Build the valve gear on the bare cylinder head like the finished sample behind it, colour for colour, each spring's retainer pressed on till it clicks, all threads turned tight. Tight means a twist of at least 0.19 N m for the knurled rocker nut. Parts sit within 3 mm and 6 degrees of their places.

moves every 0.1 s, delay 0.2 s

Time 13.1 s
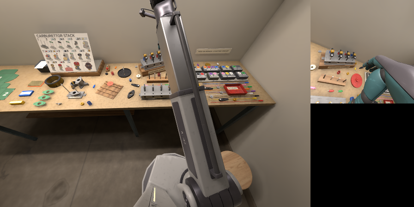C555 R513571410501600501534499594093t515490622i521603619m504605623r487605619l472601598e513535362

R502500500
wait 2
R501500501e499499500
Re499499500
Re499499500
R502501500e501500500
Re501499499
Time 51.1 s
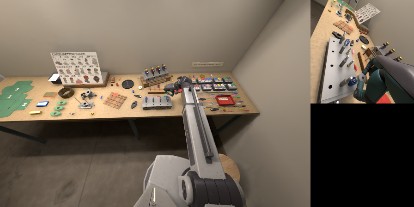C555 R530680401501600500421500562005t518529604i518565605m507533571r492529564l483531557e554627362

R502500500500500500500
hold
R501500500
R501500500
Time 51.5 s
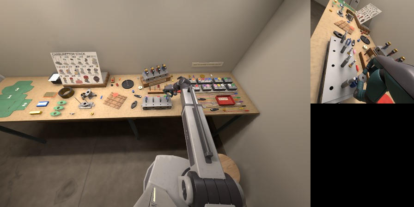C555 R529682401500600500421500561005t518529604i518565605m507533570r492529564l483531557e553630362

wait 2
R502501500
R502503500
R502504499
R502504499
R501503500
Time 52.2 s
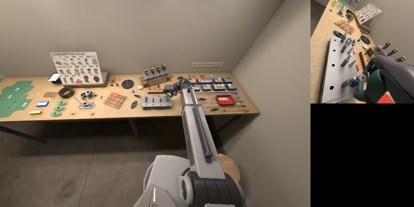C555 R529682401500600500421500561005t518529604i518565605m507533570r492529564l483531557e553630362

R501502501
R501502500
R501503500
R501504500
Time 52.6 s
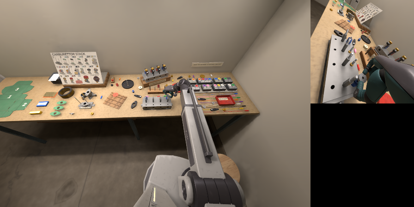C555 R529684401500600500421500561005t518529604i518565605m507533570r492529564l483531557e553632362

R501505501
R502504501
R502504500
R501504500
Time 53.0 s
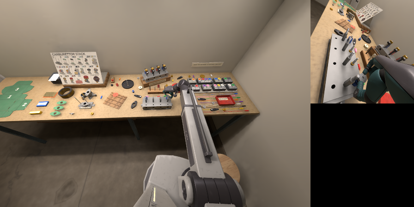C555 R529686401500600500421500561005t518529604i518565605m507533570r492529564l483531557e553633362

hold
R501499500
hold
hold
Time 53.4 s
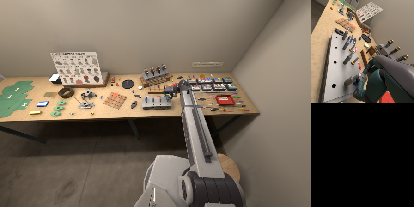C555 R529687401500600500421500561005t518529604i518565605m507533570r492529564l483531557e553634362

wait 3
R501500501t499502499i501497499r500500499
Rt500501500i500499500r500500499l501500500
Rt500499500i500501500r499500500l499500500
R501500500r499500500l500500501
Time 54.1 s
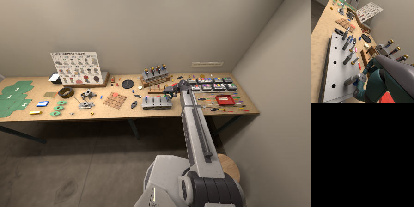C555 R529687401500600500421500561005t518529604i518565605m507533570r492529564l483531557e553634362

R501498500t500498500i500501500r499500500l501500500
R501495500r501500500l501500500
R501493500t500497500i500502500
R502492500t499498500i499503500m500501505r500500503l500500502
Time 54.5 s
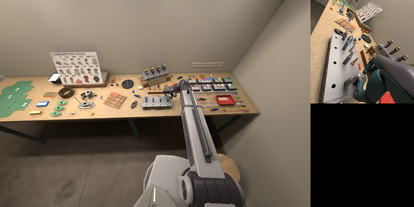C555 R529686401500600500421500561007t518527604i518567605m507532570r491529565l482531557e553634362

Rm500502510r499501506l500501505
Rt499500500m500502511l500501510
Rm500501507l500501509
Rm500501505r500501503l500501507
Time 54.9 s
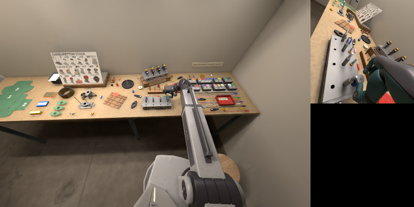C555 R529684400500600500421500561012t518525604i517570605m507534578r492529569l482531560e553631362

Rt500502500i500498500m500502505r500501506l500501506
R501500500t500505500i501495500
R501501500
Rt500504500i501495500r500500501
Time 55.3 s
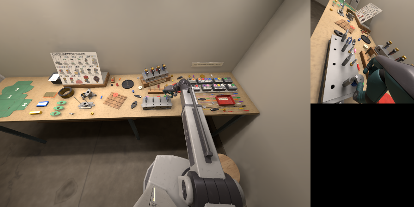C555 R529684400500600500421500561011t517526604i517569605m507535585r492531576l481532569e553631362

R501501500i500495499
R501501500i500496499
R501501500t500502499
Rt500503500
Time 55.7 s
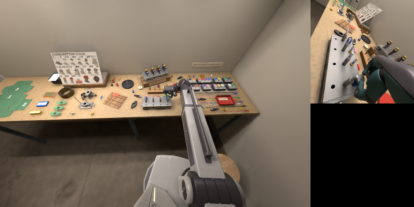C555 R529684400500600500421500561003t517531604i518563605m507536586r492531578l481532570e553632362

Rt500500499i500498499
R502502500t501505497i502493496m500499498r500499497l501500498
R502504500t500501500i500500501m499500501r499500500l501501500
R501504501t500504499i500498499m500500499r500500499l501500500
R501505500t500499501i499504502m500501501r500501501l500500502
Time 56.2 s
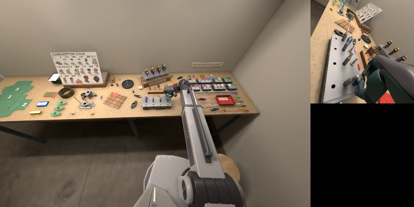C555 R529685400500600500421500561000t518534603i519559603m507536586r492531577l482532570e553632362

R501507501t500499502i499505503
R501508501t500498503i498506504
R501510501i498507505
R501511501t500497504l501501500
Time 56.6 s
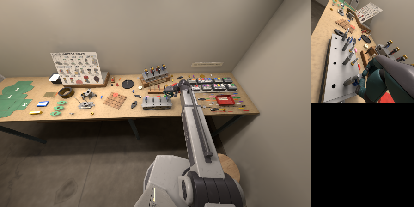C555 R529686401500600500421500561000t517536602i519558601m507536586r491532578l481532571e553633362

R501512501i498508506
Rt500496505i498509506
R501511501t500496506i497510507
Ri497510508
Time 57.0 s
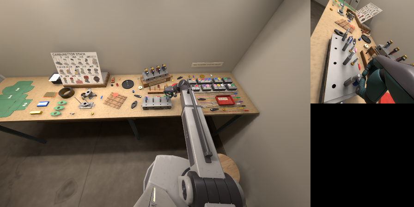C554 R533685407500600501421500562000t517536601i519558601m507536586r491532578l482532571e557632368

Rt500495506i497511508
R501513501t501494506i497512508
R501515501t501494506i497512508
Rt501493507i497513509
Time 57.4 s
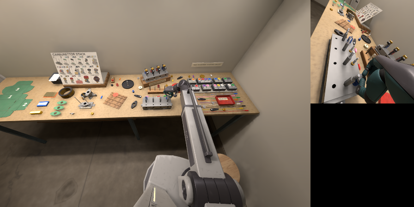C554 R533684407500600501421500562000t517537602i519558602m507537586r491532578l482532571e557632368

Ri497514509
Rt501492508i497515510
Ri496516510
Rt501489508i496518509
R501512501t501485508i495523509
R501507502t500480507i494528508
R501496501t500475506i494532506
